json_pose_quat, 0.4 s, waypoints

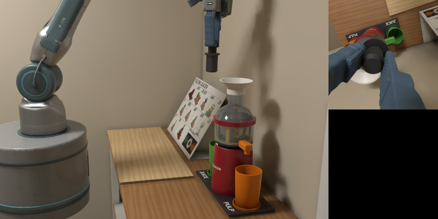R 527 -287 490, -1 0 -100, 79 61 0, 27. Camera -261 -1336 610, 48 84 -25, 87 -50 0
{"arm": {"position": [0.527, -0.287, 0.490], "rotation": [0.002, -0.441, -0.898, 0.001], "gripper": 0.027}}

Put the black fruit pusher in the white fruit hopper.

{"arm": {"position": [0.561, -0.361, 0.497], "rotation": [0.003, -0.415, -0.910, 0.004], "gripper": 0.010}}
